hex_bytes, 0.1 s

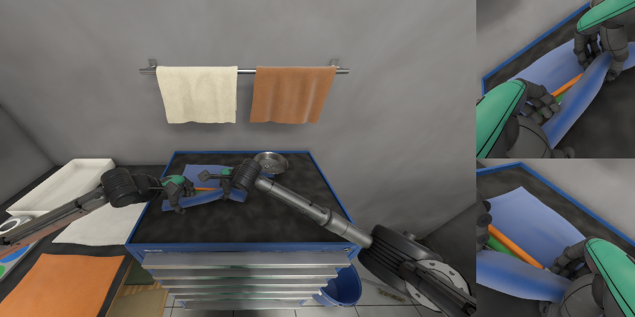R -51 451 385, -21 98 1, -18 -5 98, 34, tips 16 22 124, 21 71 125, 4 71 125, -12 65 121, -28 67 110. L -168 427 323, 21 98 2, -18 5 -98, 50, tips 15 -14 124, 21 -79 125, 4 -79 125, -13 -79 122, -28 -82 109. Base. Head 0 36. Camera 578, 0 61 79, 100 0 0

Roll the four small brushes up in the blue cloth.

800800800800800800ABD8008008008008008008008008008008008008008008007F780D82A8008008007A8800800800800800800800800800800800800800800800800800800800800
